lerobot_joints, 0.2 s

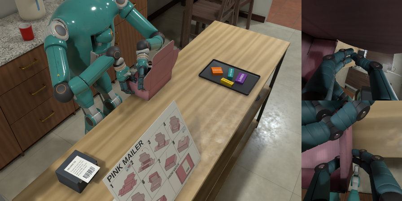R joints 65 51 -42 130 -124 98 -15, 441 -118 23, 33 13 -93, 5 -99 -12, 5, tips 0 -15 144, 12 7 145, -12 7 145. L joints 67 26 -44 110 -147 55 24, 522 -140 104, 51 -75 -43, 25 -35 90, 0, tips 0 5 145, 12 -3 146, -12 -5 146. Torso joints 434. Base. Camera 1178 -984 995, -43 60 -68, 81 58 0
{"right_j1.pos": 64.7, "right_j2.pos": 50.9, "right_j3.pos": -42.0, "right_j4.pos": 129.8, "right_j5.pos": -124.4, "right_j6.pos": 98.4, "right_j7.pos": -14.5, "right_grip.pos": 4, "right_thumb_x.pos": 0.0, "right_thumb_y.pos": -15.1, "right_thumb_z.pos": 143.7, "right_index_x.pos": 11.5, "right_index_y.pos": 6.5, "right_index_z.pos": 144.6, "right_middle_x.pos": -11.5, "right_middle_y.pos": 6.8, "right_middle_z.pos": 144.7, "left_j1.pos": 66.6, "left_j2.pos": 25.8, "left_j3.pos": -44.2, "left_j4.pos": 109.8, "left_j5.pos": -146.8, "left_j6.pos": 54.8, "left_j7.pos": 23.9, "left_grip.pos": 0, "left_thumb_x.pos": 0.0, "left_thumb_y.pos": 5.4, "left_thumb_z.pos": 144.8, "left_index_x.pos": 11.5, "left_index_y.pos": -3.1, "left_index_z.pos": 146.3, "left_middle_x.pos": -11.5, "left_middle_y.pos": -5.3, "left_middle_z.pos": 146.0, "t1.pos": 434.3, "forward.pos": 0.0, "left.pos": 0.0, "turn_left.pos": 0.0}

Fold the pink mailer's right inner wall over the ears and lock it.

{"right_j1.pos": 64.6, "right_j2.pos": 50.9, "right_j3.pos": -42.0, "right_j4.pos": 129.8, "right_j5.pos": -124.4, "right_j6.pos": 98.4, "right_j7.pos": -14.5, "right_grip.pos": 0, "right_thumb_x.pos": 0.0, "right_thumb_y.pos": -3.3, "right_thumb_z.pos": 138.3, "right_index_x.pos": 11.5, "right_index_y.pos": -2.9, "right_index_z.pos": 140.2, "right_middle_x.pos": -11.5, "right_middle_y.pos": -1.2, "right_middle_z.pos": 142.6, "left_j1.pos": 65.5, "left_j2.pos": 25.9, "left_j3.pos": -44.5, "left_j4.pos": 109.8, "left_j5.pos": -147.5, "left_j6.pos": 54.1, "left_j7.pos": 23.8, "left_grip.pos": 0, "left_thumb_x.pos": 0.0, "left_thumb_y.pos": 3.9, "left_thumb_z.pos": 144.3, "left_index_x.pos": 11.5, "left_index_y.pos": -2.2, "left_index_z.pos": 145.9, "left_middle_x.pos": -11.5, "left_middle_y.pos": -4.3, "left_middle_z.pos": 145.4, "t1.pos": 434.3, "forward.pos": 0.0, "left.pos": -0.2, "turn_left.pos": 0.0}
